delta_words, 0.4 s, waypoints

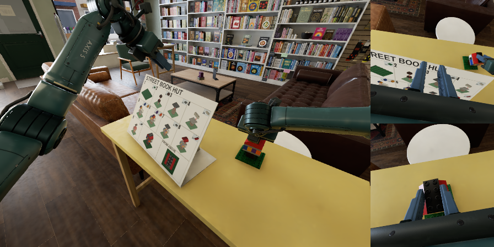R 269 340 444, 42 71 57, 80 1 -59, 31. L -69 112 524, 52 70 49, 68 1 -73, 22. Base. Camera 455, 0 55 84, 100 0 0

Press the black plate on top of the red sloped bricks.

R right 1 down 15 tipnear 1 close 31 L down 2 away 2 tipaway 0 B500500500
